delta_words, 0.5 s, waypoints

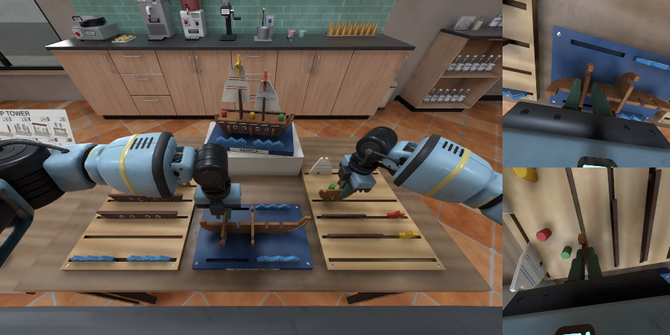R 312 484 340, -1 100 1, 1 1 -100, 7. L -82 466 246, 0 100 -1, 100 0 1, 20. Base. Head 0 47. Camera 545, 0 73 68, 100 0 0

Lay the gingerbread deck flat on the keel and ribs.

R left 89 up 83 near 37 ccw 34 close 7 L left 92 up 20 away 60 tipaway 8 ccw 29 tipleft 2 B500500500
